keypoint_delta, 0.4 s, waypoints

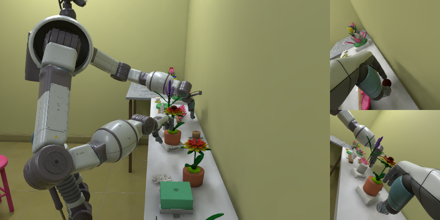R 21 557 1303, 30 84 46, 45 -55 70, 66, tips 21 15 154, 33 101 155, 9 101 155. L 222 642 1854, 20 98 -2, -11 1 -99, 14, tips 21 -33 153, 23 -79 155, 9 -55 86. Camera 692, 1 31 95, 100 -4 0

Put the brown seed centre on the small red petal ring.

R500500500t500500500i500500500m500499500 L502394454497501505501501477t500496499i500504499m500500500
